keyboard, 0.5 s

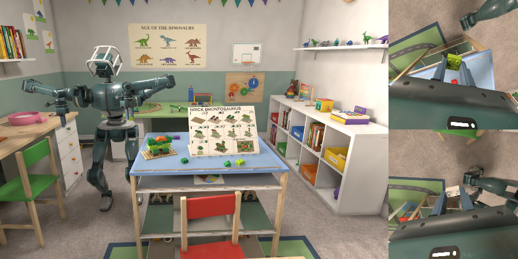R -878 452 1508, -1 100 -1, -32 0 95, 30. L -442 413 1553, 0 100 0, 52 0 86, 30. Base. Camera 584, 0 31 95, 100 0 0

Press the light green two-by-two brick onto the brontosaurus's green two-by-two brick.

R> x30 L> x30 B 88 -36 7.6
